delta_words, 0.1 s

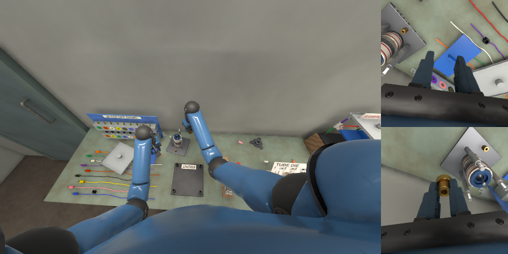R -2 690 482, -4 100 9, -87 1 -50, 20. L -215 713 345, 0 100 9, -89 4 -45, 36. Base. Camera 902, 0 81 59, 100 0 0

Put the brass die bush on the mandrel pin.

R left 48 up 10 near 2 ccw 7 tipleft 1 close 11 L right 0 B500500500
